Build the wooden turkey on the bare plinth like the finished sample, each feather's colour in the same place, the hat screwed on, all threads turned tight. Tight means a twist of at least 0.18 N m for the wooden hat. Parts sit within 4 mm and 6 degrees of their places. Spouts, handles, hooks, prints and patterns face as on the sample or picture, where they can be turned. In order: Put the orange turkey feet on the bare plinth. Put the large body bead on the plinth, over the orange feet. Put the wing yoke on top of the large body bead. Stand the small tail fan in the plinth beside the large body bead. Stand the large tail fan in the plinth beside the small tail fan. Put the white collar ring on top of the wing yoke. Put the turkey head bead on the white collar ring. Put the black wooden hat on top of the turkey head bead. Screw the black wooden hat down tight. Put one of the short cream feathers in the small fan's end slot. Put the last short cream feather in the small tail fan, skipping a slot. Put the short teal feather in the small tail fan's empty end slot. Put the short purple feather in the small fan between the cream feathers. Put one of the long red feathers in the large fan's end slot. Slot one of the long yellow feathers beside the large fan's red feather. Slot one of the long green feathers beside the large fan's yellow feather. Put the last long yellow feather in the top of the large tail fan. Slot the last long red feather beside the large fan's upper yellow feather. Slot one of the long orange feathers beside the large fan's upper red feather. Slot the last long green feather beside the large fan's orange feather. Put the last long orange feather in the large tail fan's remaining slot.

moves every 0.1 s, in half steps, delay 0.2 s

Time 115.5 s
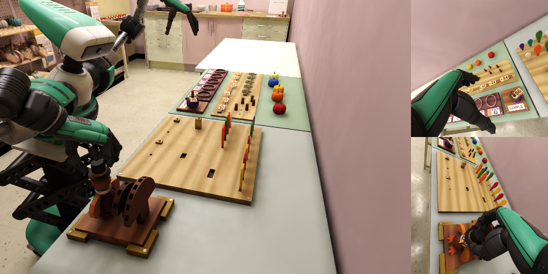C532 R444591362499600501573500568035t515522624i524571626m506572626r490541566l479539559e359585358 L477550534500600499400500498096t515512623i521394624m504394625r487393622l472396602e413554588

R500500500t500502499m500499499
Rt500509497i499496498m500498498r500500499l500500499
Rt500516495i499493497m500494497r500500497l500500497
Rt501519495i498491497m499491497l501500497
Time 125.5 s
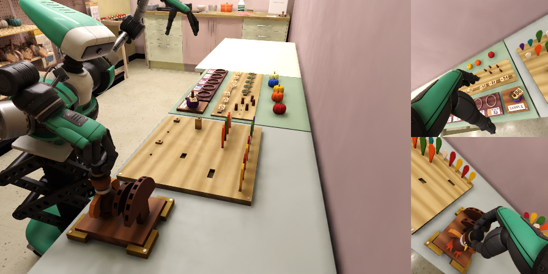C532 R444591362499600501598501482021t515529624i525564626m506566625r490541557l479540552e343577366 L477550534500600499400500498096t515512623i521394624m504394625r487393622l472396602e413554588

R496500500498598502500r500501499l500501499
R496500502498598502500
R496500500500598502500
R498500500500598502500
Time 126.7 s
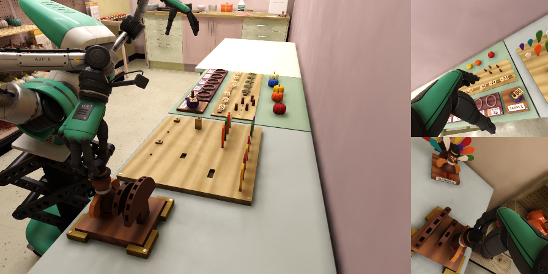C532 R444591362499600500479500402026t516526624i524566626m506567625r490542556l478542550e364544376 L477550534500600499400500498096t515512623i521394624m504394625r487393622l472396602e412554588

R498498504500402498500t499497500i499506500m500503500r500499506l501498505e422570478
R498498502500394498500i499502500r500499505l500499503
R498500500500392498500l500500506
R498500500500392498500i500499500r500500502
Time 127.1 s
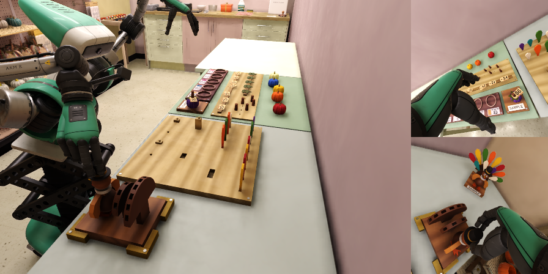C532 R443591363499600501539502408036t515522624i524574626m506572625r491541560l479539554e352554372 L477550534500600499400500498096t515512623i521394624m504394625r487393622l472396602e412554588

R498498498498392498500r500500502
R498498498498390498500
R498498498500390500500r499500502
R500500498500392500500r499500502
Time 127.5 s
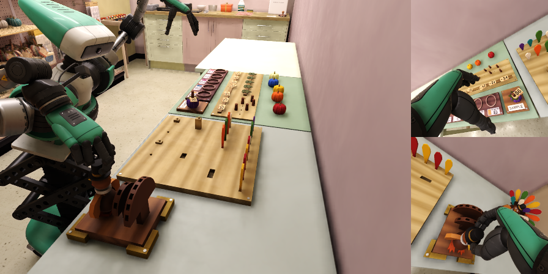C532 R443591362499600501593501463036t515522624i524573626m506572625r491541563l478539559e342572368 L477550534500600499400500498096t515512623i521394624m504394625r487393622l472396602e412554588

R500500496500392498500
R502498496500390498500r500500502
R502498498498392498500t500502500i500497500m500498500
R502500500498408500500t500508500i500491500m500492500
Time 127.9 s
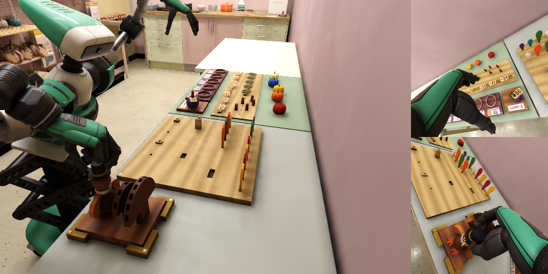C532 R443591362499600501591500541036t515522624i524573626m506572625r490541565l478540559e349582362 L477550534500600499400500498096t515512623i521394624m504394625r487393622l472396602e412554589

R502500502500428500500t500506500i500493500m500494500
R502500502500458500500t500506499i500497499m500497499r500500499
R500500502500484500500t501510497i499496498m500496498r500500497l501500498
Rt501517495i499493498m500494497
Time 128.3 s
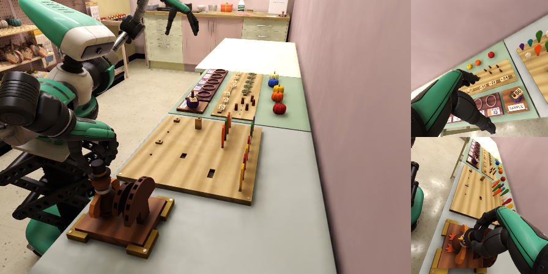C532 R444591362500600501551499586025t515526625i524566626m506566625r490540566l478540559e366586357 L477550534500600499400500498096t515512623i521394624m504394625r487393622l472396602e412554589

Rr500500497l501500497
R500498500498504502500m499493498r500500497
R498498500498522502500i499493498l500500498
R498498500500544500500t501515496m499492498r500500497l500500498
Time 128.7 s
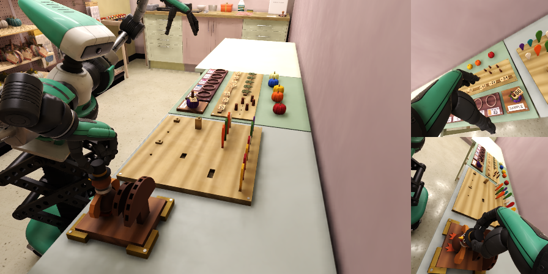C532 R444591362499600501548499588022t516529624i524565625m507566624r490540563l479540557e368586356 L477550534500600499400500498096t515512623i521394624m504394625r487393622l472396602e412554588

R496500498500568500500t501516496l500500498e435492515
R496500498500586500500
R496500500500596500500r500501497l500501498
R498500500500598500500
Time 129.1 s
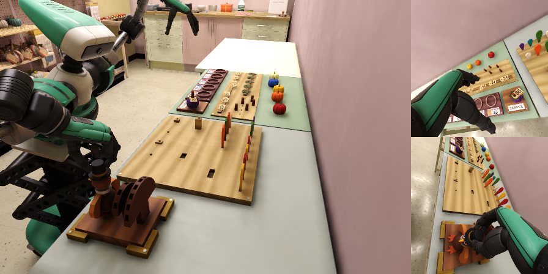C532 R444591362499600501577501564021t515529624i524565625m506566625r490540560l479540554e360585358 L477550534500600499400500498096t515512623i521394624m504394625r487393622l472396602e412554588

R498500500498596502500
R498500500498596502500t501514496i499492498m500491497r500501498l500501498e458462529
R498500500500598500500
R496500500500598500500
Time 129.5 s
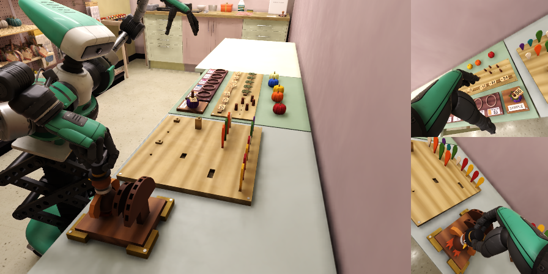C532 R444591362498600501600502499021t515530624i524565625m506566625r490541558l478541552e345579364 L477550534500600499400500498096t515512623i521394624m504394625r487393622l472396602e413554588

R496500500500596502500r499502499
R496500500498596502500
R498500500498598502500
R498500500500598502500
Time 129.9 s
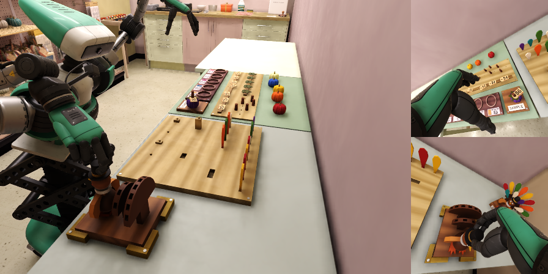C532 R444591363499600501576501435021t515530624i524565625m506566625r490543556l478542551e342568369 L477550534500600499400500498096t515512623i521394624m504394625r487393622l472396602e412554588

R496500498500598502500
R496500498500596502500t501511497i498493498m500493498e574430522
R496500498500584502500t500505499i499497499m500498499
R496500496500566502500t500501500i500501500m500501500
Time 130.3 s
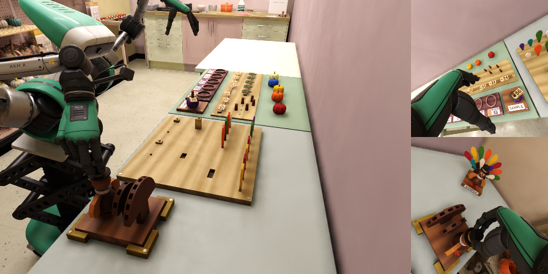C532 R444591363500600501515501401021t515529624i525565625m506566625r489543556l478542551e353553372 L477550534500600499400500498096t515512623i521394624m504394625r487393622l472396602e412554588

R496500496500538502500t501500500i500501500m500502500
R496500498500508502500t501500499i500502500m500503500
R498500500502476500500t501499499i500503500m500504500
R500500502502448500500t501496499i500505500m500506500r500499501l500500501
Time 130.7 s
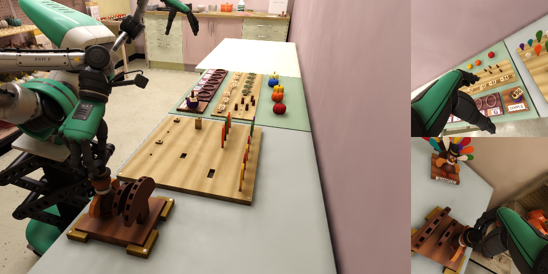C532 R444591362499600500476500403025t514527625i525566625m506567625r489543556l478542551e365544376 L477550534500600499400500498096t515512623i521394624m504394625r487393622l472396602e412554588

R498500502500422498500t501492500i500507500m500506500r500498504l500499504
R498498502500402498500t500493500i499505500r500499503l500499503e421568480
R498498502500394498500t500496500r500499506l501498505
R498500502500392500500t500499500l501500503
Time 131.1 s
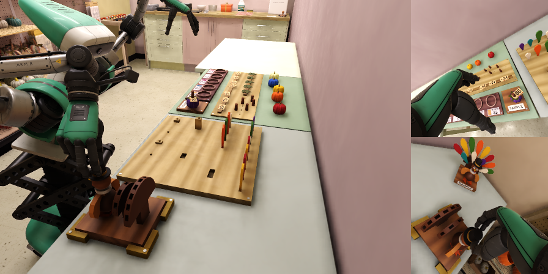C532 R444591362499600501520501402037t515521624i525573625m506573625r490542558l478541553e356551373 L477550534500600499400500498096t515512623i521394624m504394625r487393622l472396602e412554588

R498500500500392500500r500500504l500500503
R498498498500392498500r500500502l500500502
R498498498500392498500r500500502
R498498498500392498500l501500501
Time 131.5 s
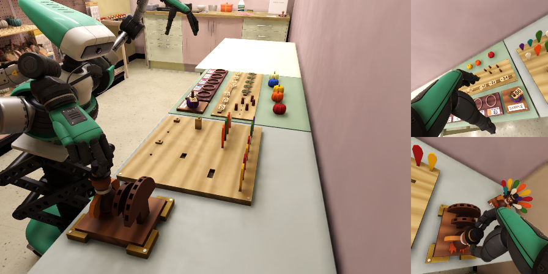C532 R443591363498600501584502445040t515519624i524574625m506574625r490541563l478540557e343568369 L477550534500600499400500498096t515512623i521394624m504394625r487393622l472396602e412554588

R500500498500392498500l501500501
R500500496498392498500r500499501
R502500496498392498500
R502498498500394500500t500501500i500498500m501498500r500499501l500499501
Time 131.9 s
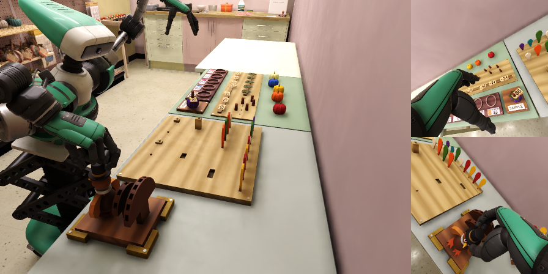C532 R443591362499600501598501521040t515519624i524574625m506574625r490541565l478540559e346581363 L477550534500600499400500498096t515512623i521394624m504394625r487393622l472396602e412554588

R502498500500408500500t500507500i500493500m501493500
R502502502500426500500t500511500i500489500m500489500
R500512500498456500500t500511500i500489500m500488500
R498520498t500509500i500495500m500495500
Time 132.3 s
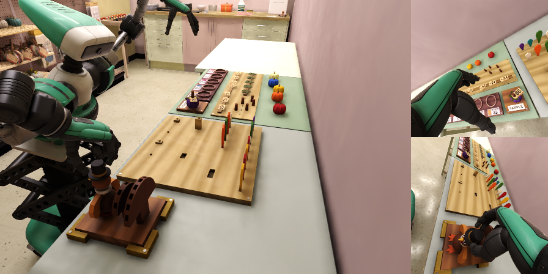C532 R444591362499600501560499580033t515522624i524570625m507570625r490540566l478539560e362585357 L477550534500600499400500498096t515512623i521394624m504394625r487393622l472396602e412554589

R496518498t500500499i500499500m500499500
Rt501507498i499496499m500496498r500500498l501501499
R498510498t502513496i498493497m499492496r500500497l501501497
R498510498t502516496i498492497m499490496
